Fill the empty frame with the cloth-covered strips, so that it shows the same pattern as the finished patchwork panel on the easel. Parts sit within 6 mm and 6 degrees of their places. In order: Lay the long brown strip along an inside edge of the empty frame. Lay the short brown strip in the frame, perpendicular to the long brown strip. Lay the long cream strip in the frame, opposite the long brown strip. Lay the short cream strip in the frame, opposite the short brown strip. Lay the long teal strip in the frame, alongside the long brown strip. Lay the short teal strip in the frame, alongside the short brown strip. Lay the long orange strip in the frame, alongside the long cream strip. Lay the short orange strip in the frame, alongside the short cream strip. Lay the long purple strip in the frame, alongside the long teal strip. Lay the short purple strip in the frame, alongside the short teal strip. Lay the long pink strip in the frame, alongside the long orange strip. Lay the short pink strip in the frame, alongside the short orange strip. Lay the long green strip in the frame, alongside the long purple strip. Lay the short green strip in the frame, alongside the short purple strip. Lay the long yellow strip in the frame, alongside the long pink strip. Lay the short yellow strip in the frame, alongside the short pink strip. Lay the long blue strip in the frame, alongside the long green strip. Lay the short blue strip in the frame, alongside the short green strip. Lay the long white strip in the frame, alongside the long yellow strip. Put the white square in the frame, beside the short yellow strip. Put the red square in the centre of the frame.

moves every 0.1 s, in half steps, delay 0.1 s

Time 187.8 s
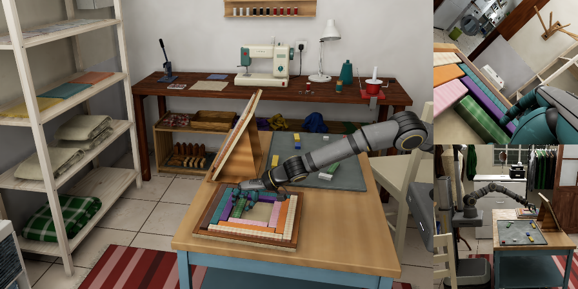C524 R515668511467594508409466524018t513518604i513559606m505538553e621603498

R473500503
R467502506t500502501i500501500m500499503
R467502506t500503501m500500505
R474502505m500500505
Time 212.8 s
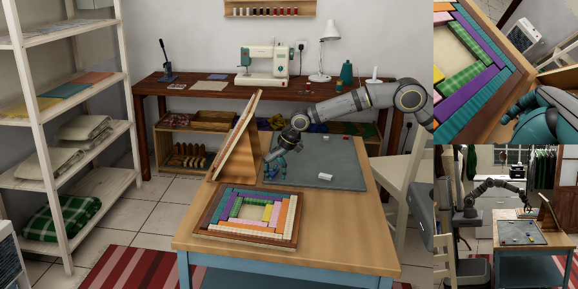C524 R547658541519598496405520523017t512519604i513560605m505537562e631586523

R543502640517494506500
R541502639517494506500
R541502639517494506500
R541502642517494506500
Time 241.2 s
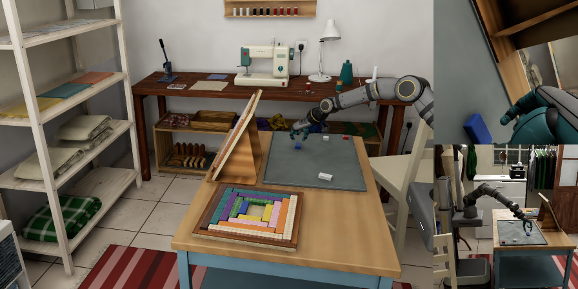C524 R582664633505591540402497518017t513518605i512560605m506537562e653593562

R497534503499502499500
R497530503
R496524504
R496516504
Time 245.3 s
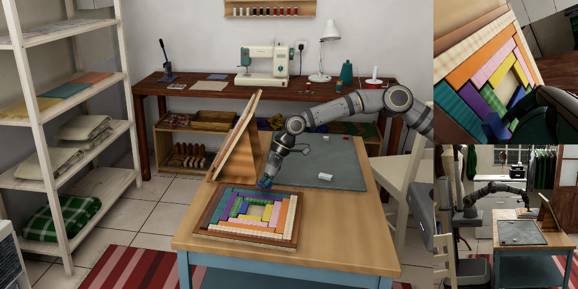C524 R535659527473588539457525413010t513524604i513554605m506538553e628596537

R456520423504472499500
R467522449503482500500
R477518472
hold
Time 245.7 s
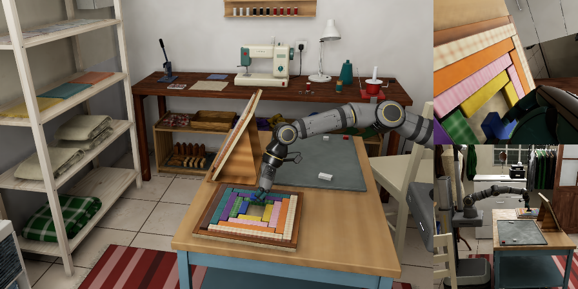C524 R528661512468587537473528408010t513524604i513554605m506538553e620605529

R486504497500498500500
hold
hold
hold
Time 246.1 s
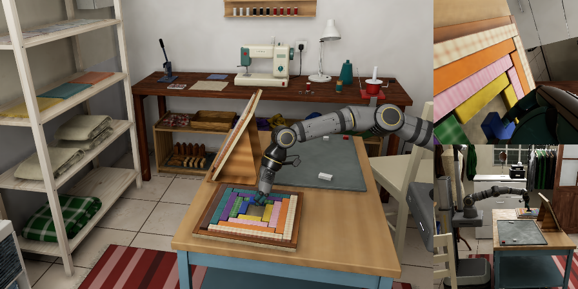C524 R527663510467587537474529408010t513524604i513554605m506538553e620607528

R491508503499498499500
R491514503499496499500
R490522504
R489526502
R489526502
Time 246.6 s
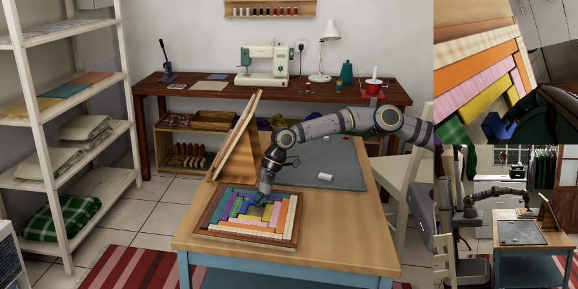C524 R528664511467587536476529407010t513524604i513554605m506538553e619607528

R489522502t501510497i502490497
Rt500503499i500497499
Rt500499500i500501500
Rt500499500i500501500
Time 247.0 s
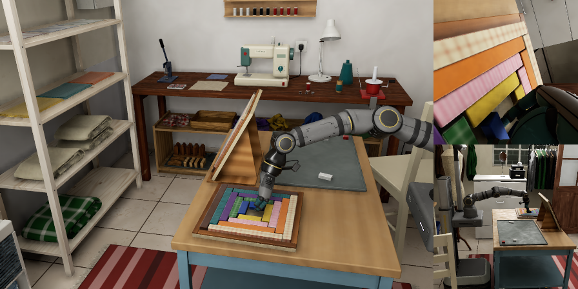C524 R528668511467587536476529407011t513523604i513555605m506538553e619609529

R489502500t500498500i500502500
Rt500498500i500502500
Rt500497500i500503500
Rm500500501
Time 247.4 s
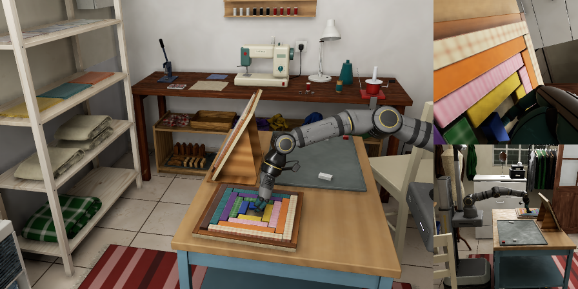C524 R528668511467587536476529407014t513521604i513557605m506538553e619609529

Rm500499505
Ri500501500m500498506
Rm500499506
R489498502
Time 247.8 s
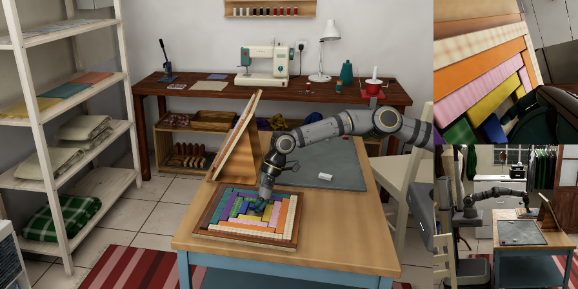C524 R528668511467587536476529407016t513519604i513559605m506537556e619609529

R488494505
R491494514m500500502
R493496522
R495500524m499500502
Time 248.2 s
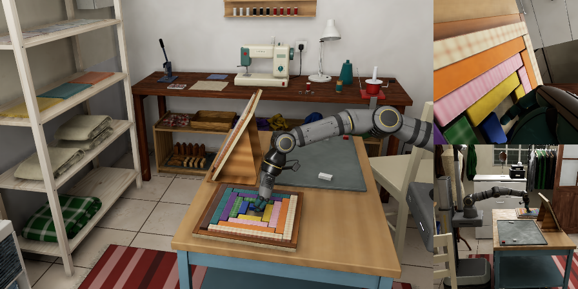C524 R528667511467587536476529407016t513519604i513560605m506536560e619608529

R495500521
R492500515
R491502508500500497500
hold
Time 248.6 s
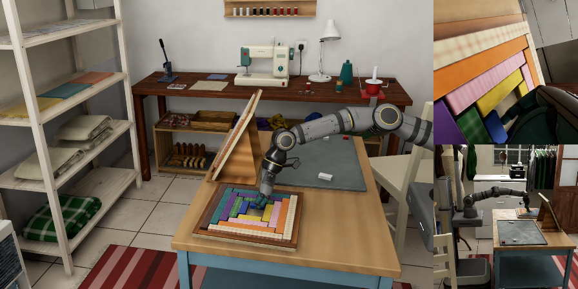C524 R529667515467587536476529407017t513519604i513560605m505536562e620607531

hold
hold
R489500502i500498500
R487500498
R486500494499498501500
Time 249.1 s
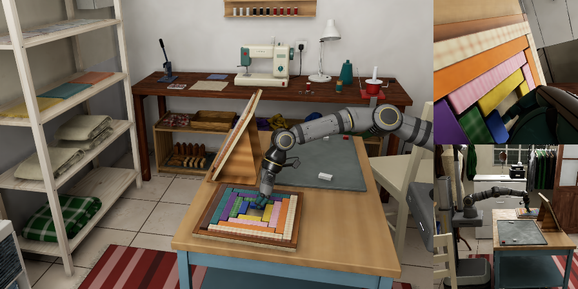C524 R529667515468588536476529407017t513519604i513561606m505536562e620608531

R485500490
R486496491
R487486495
R489472500499502499500
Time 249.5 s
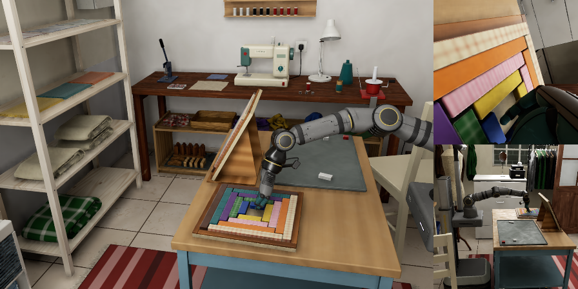C524 R529667513467588535477529407017t513519604i513560606m505536562e620608530

R502462511495504494500i500500499
R523458528491508487500i500501500
R548462551485510478500i500501500
R570472569480514472500
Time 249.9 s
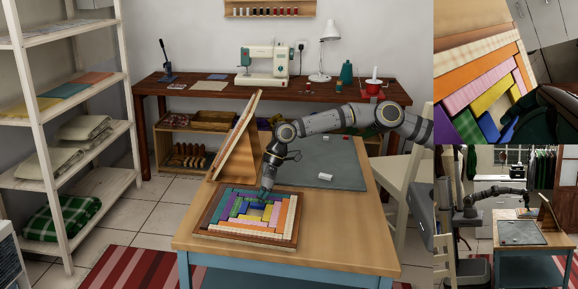C524 R532661515471590534475527407017t513519604i513560605m505536562e621605531

R586482581476516468500
R594492587474518466500
R597496590474518466500
R600500590473518468500
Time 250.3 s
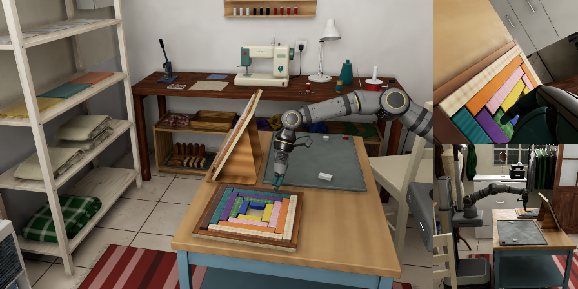C524 R547658527489597524471520406017t513519604i513561605m505536562e628598541

R600500593472520466500
R601502592470520468500e585464565
R600502593470518468500e584472561
R601504592470518468500
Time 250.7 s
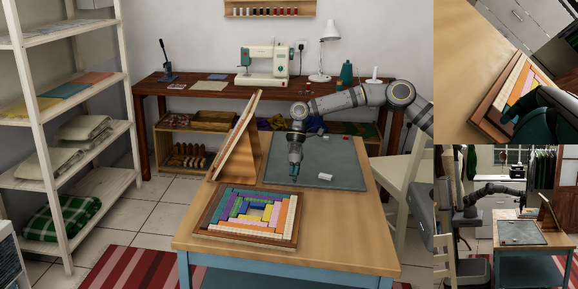C524 R565658541508599509463511408017t513519604i513561605m505536562e637595551

R600506593469518469500
R598512591470518471500
R593516586470516473500
R581522575475514476500
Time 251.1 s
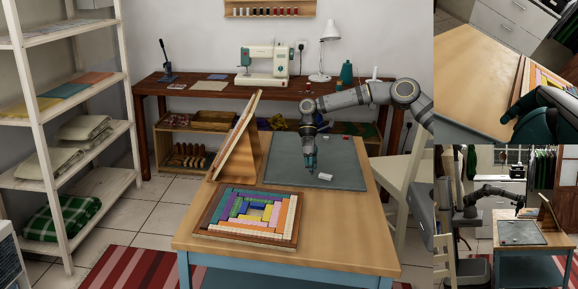C524 R582659555524597491455503411017t513519604i513561605m505536562e646596560

R561526560479512481500
R539528543485510487500
R522526526489506491500
hold
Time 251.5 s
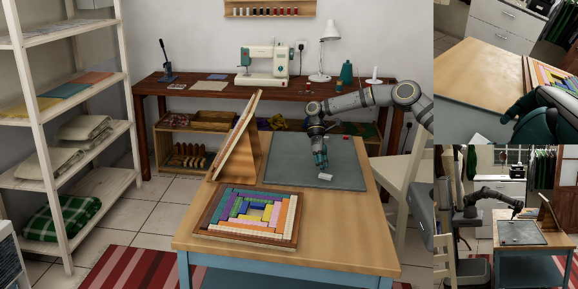C524 R594663563533592478449497414017t513519604i513561605m505536562e651600566

hold
hold
hold
R493514504501500499500
R493526504
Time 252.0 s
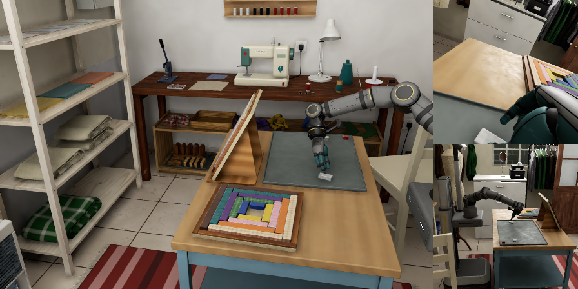C524 R594664564533591476449497414017t513519604i513561605m505536562e651601566

R493534504
R496534504
R496528504
R494522503
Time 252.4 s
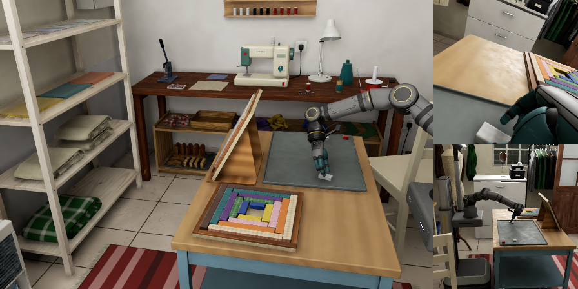C524 R594668564534591477449498414017t513519604i513561605m505536562e651603567

R493516504
hold
hold
Rt500502500i500497500
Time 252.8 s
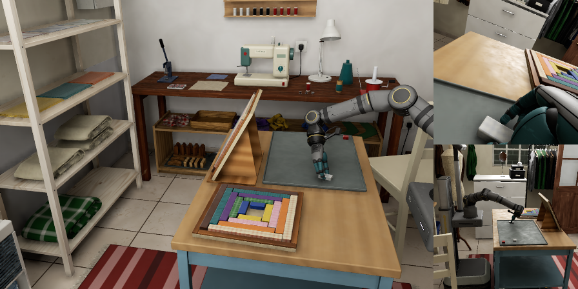C524 R594671564534591477449498414017t513519604i513561605m505536562e650604567

Rt500504500i500495500
Rt500504500
Rt500504500i500495500
Rt500499500i500499500
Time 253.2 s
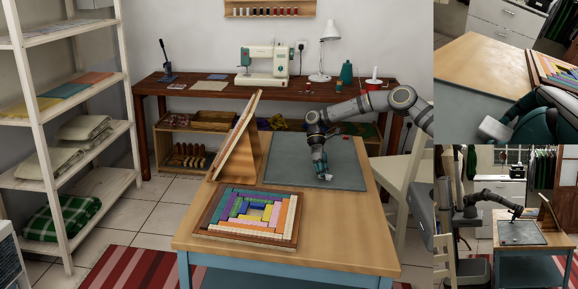C524 R594671564534591477449498414011t513522604i513556606m505536562e650604567

Rt500504499i500494499
Rt501510498i501490497m500500498
Rt501514496i501487496m500500497
R494500503i502488496
R494490503t501514496i502487496m500500497
R493476501500502500500
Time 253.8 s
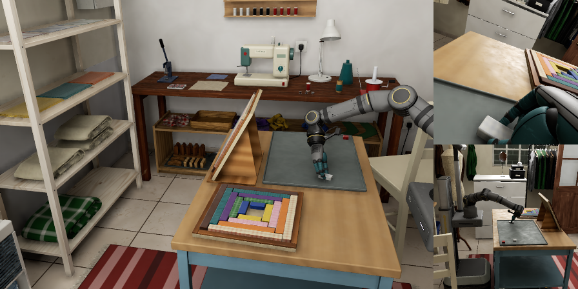C524 R594671564534591477449498414009t513524604i513554605m505537559e650604567

R485456495501510499500m500500497
R471444483503518497500
R450446464506530495500
R431456446507538493500m500500498
